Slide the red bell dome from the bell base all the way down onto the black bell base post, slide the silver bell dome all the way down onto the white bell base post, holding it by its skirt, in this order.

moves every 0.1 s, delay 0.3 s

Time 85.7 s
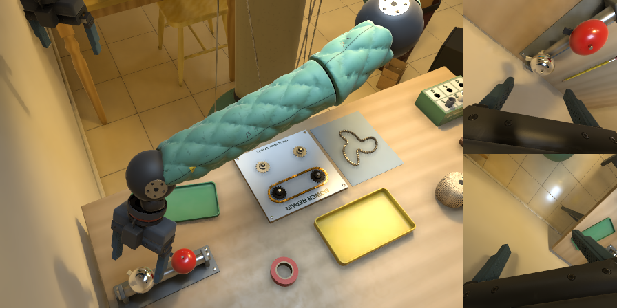C555 R410644424500600500598500480110e346631524 L453685317477587456588500453088e576606402

L503494505500500500500
hold
hold
hold
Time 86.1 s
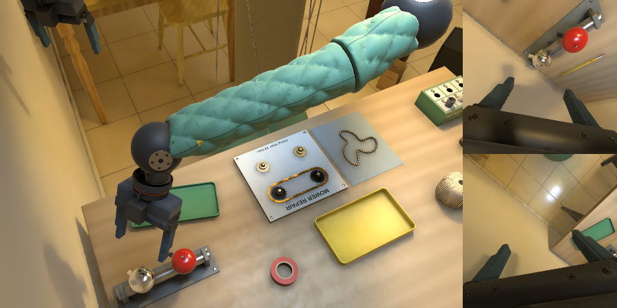C555 R410644424500600500598500480110e346631524 L456678322476587456588500452088e581603401

hold
L502498501
hold
hold
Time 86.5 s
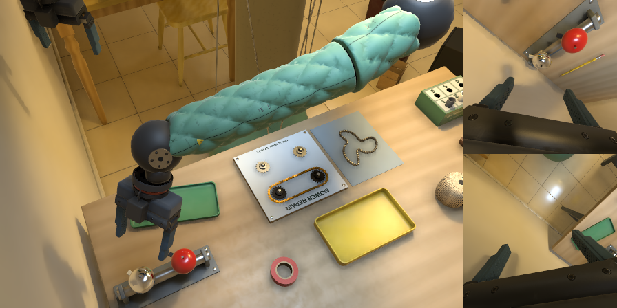C555 R410644424500600500598500481110e346631524 L456678322476587456588500453088e581603401

hold
hold
hold
hold
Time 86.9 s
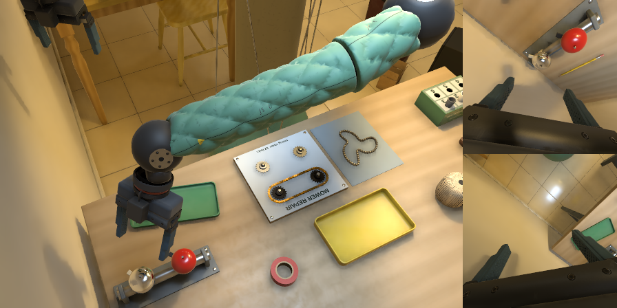C555 R410644424500600500598500481110e346631524 L456678322476587456588500453088e581603401

hold
hold
hold
hold
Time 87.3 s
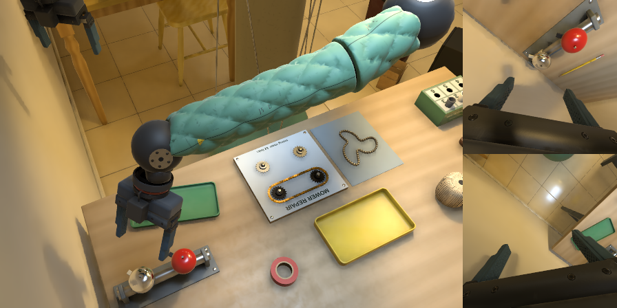C555 R410644424500600500598500480110e346631524 L456678322476587456588500453088e581603401

done
